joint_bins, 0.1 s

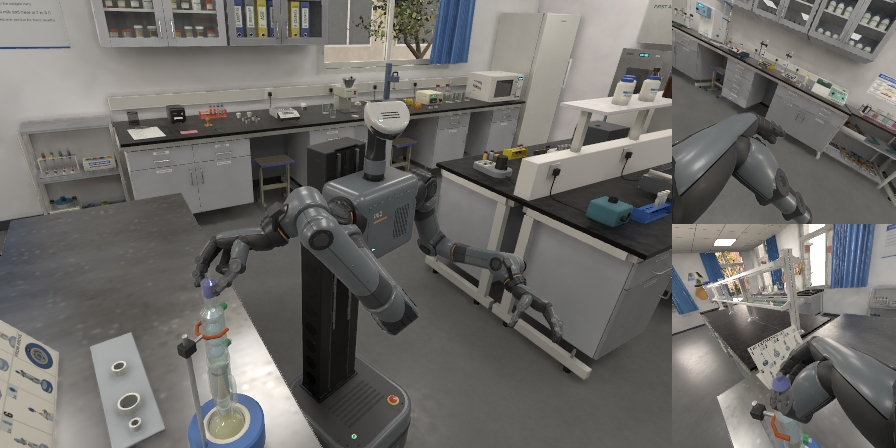R joints 65 16 60 117 -95 -85 66, 198 -619 444, 17 -70 -69, -96 -27 5, 20, tips 19 30 123, 25 66 124, 6 66 124, -14 43 57. L joints -4 26 -2 113 -134 43 -130, 560 129 118, 35 -79 -50, -91 -41 -1, 96, tips 17 13 122, 29 -106 123, 6 -107 125, -18 -107 121. Torso joints 608. Base. Camera 777 -890 887, -62 63 -46, 70 71 3

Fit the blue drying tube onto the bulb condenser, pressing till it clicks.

131 130 126 126 126 127 126 13 128 128 128 128 128 128 128 128 128 128 128 128 128 128 128 128 129 128 127 255 128 128 128 128 128 128 128 128 128 128 128 128 128 128 128 128
